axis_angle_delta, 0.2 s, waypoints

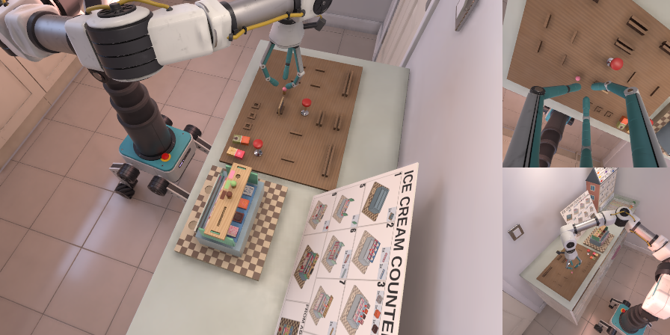R 581 71 948, 0 0 -100, 8 -100 0, 25, tips 0 -19 199, 16 9 199, -17 10 199. Base. Camera 776 -541 1615, -22 43 -88, 92 40 -4

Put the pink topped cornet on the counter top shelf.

position: -0.2 2.6 -3.0; rotation: 0.70 0.06 0.71 0.6; thumb: 0.0 0.0 0.0; index: 0.0 0.1 0.0; middle: 0.0 0.0 0.0
base: -0.1 0.0 0.0
